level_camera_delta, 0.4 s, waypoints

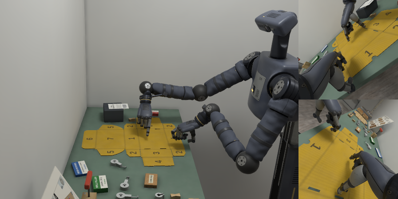R 23 791 1666, 0 100 0, 1 0 -100, 72, tips 15 -12 123, 15 105 124, 6 44 74, -10 40 66, -21 39 60. L 197 796 1548, -12 99 1, 99 12 -5, 31, tips 16 -15 108, 16 -79 108, 6 -44 74, -10 -40 66, -21 -39 59. Base. Camera 1678, 1 35 94, 100 -4 0

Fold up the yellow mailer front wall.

R502520503500500500501t500500500i500500501m500500500r500500500l500500500 L500508500t500500500i500500500r500500500l499500500 B500500500
